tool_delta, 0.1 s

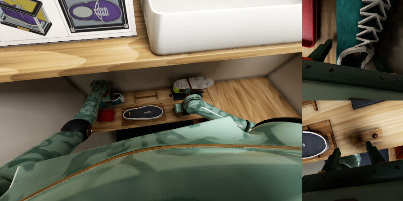R 182 603 262, -4 95 30, 99 0 14, 64. L -304 681 378, -1 99 13, -15 -13 98, 98. Base. Camera 716, 0 88 47, 100 0 0

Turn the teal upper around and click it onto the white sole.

R500500500 L500500501500500500500
